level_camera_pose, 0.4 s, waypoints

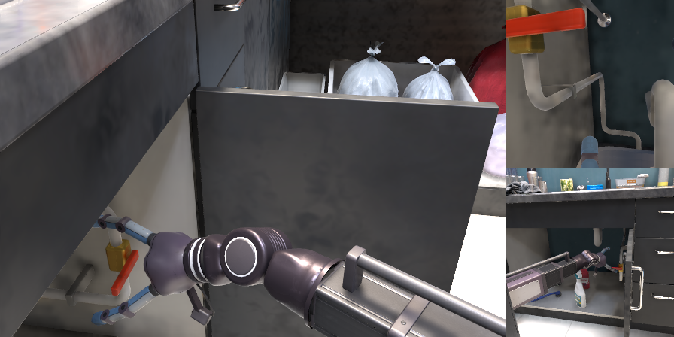R -201 501 562, -83 41 38, -55 -51 -66, 142, tips 0 -96 139, 68 39 147, -68 39 147. Camera 1005, 0 51 86, 100 1 0
R450625391417541538445449434142t500500500i500500500m500500500

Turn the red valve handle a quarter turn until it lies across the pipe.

R471625384417540538445449434142t500514507i503502500m497501500
